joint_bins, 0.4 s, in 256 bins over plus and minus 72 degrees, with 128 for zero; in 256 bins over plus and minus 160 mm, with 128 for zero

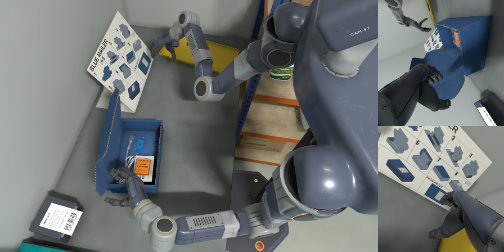R joints 11 40 56 80 -2 -83 -56, 483 -503 897, 1 1 -100, 98 -17 0, 84, tips 15 -3 124, 21 97 126, 4 96 125, -13 97 122, -28 97 106. L joints 5 6 10 99 64 -66 -144, 548 153 972, 94 -9 -32, 10 100 0, 59, tips 15 -10 125, 21 -84 125, 4 -84 125, -13 -85 122, -27 -87 109. Torso joints 635. Base. Camera 302 390 1760, 3 -52 -85, -100 -8 1

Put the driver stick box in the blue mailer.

156 137 125 109 128 129 113 224 128 128 128 128 128 128 128 128 128 128 128 128 128 128 128 128 128 128 128 128 128 128 158 128 128 128 128 128 128 128 128 128 128 128 128 128 128 128 128 128 128 128
